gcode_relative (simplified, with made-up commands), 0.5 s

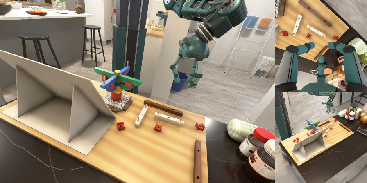R 572 -64 225, 9 0 -100, 70 71 6, 43, tips 0 -30 153, 26 15 152, -26 15 153. Base. Camera 886 -457 444, -73 43 -54, 44 89 12

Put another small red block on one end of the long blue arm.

G91 G1 X0.3 Y0.0 Z-0.2 A0.0 B0.0 C0.0 S43.1
M100 (base) 111.1 0.1 0.1
